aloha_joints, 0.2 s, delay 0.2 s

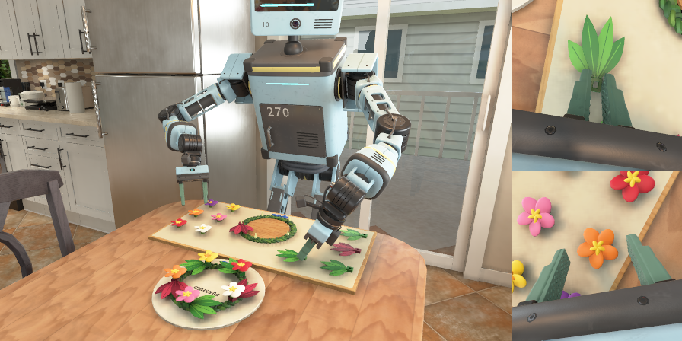R joints 66 54 -68 113 -130 57 20, 484 -207 800, 37 30 -88, 62 -78 0, 66. L joints 87 31 -83 49 -71 65 -84, 611 238 773, 0 -49 -87, -100 0 0, 13. Torso joints 444. Base. Camera 1418 502 1264, -85 -43 -29, -45 90 -1
[1.525, 0.549, -1.448, 0.847, -1.242, 1.136, -1.462, 0.12, 1.147, 0.938, -1.190, 1.964, -2.267, 0.993, 0.345, 0.60, 0.444, 0.000, 0.000, 0.000]

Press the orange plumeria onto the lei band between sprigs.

[1.579, 0.730, -1.505, 1.340, -1.373, 0.996, -0.982, 0.10, 1.147, 0.938, -1.190, 1.963, -2.266, 0.993, 0.344, 0.60, 0.444, 0.000, 0.000, 0.000]
